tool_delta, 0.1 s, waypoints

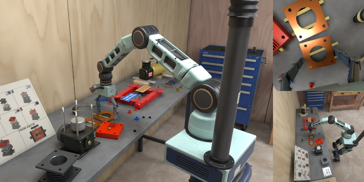R -161 588 1227, 0 100 0, -78 0 62, 124. Base. Camera 605, 1 34 94, 100 -2 0

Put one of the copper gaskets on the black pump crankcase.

R500501501500500499481 B500500500
